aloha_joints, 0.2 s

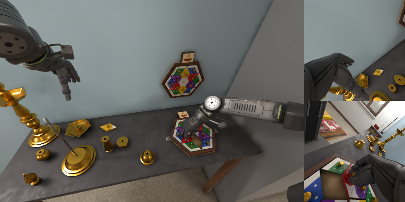R joints 91 69 -114 101 125 -55 -81, 434 -277 33, 0 0 -100, -8 100 0, 6, tips 12 30 104, 20 48 105, 5 49 105, -8 35 51, -18 34 46. L joints 141 43 -116 112 93 -71 66, 503 140 342, 0 0 -100, -100 1 0, 81, tips 13 10 103, 18 -89 104, 3 -90 105, -11 -90 102, -24 -88 86. Torso joints 623. Base. Camera 142 -26 553, 74 -18 -65, -23 -97 0
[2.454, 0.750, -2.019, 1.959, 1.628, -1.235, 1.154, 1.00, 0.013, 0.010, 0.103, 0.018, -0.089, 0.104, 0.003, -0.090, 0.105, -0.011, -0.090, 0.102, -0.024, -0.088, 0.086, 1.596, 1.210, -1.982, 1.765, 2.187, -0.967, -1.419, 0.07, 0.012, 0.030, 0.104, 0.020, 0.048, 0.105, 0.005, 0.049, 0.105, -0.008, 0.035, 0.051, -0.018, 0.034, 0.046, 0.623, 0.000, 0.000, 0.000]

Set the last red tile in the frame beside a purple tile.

[2.454, 0.750, -2.019, 1.959, 1.628, -1.235, 1.154, 1.00, 0.013, 0.010, 0.103, 0.018, -0.089, 0.104, 0.003, -0.090, 0.105, -0.011, -0.090, 0.102, -0.024, -0.088, 0.086, 1.591, 1.207, -1.981, 1.761, 2.191, -0.968, -1.427, 0.04, 0.012, 0.031, 0.104, 0.020, 0.048, 0.105, 0.005, 0.048, 0.105, -0.008, 0.035, 0.051, -0.018, 0.034, 0.046, 0.623, 0.000, 0.000, 0.000]
